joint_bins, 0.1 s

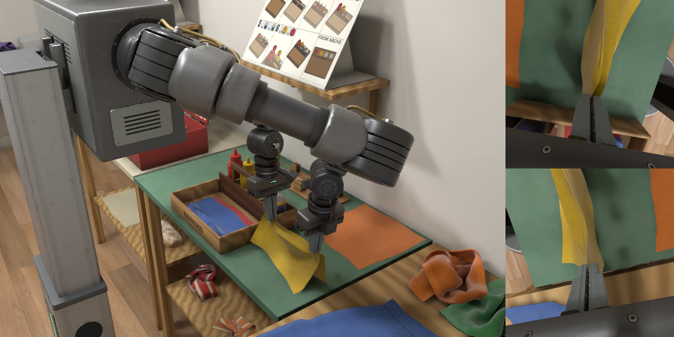R joints 62 42 -99 104 -58 -21 55, 416 -237 113, 1 17 -99, 100 0 1, 2. L joints 68 -4 -108 80 -63 -18 -98, 413 -51 111, -1 -12 -99, -100 -1 1, 3. Torso joints 921. Base. Camera -251 -1052 842, 47 77 -44, 85 -53 -3

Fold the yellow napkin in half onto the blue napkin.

132 129 130 134 123 129 134 4 132 129 131 133 124 129 133 9 128 128 128 128
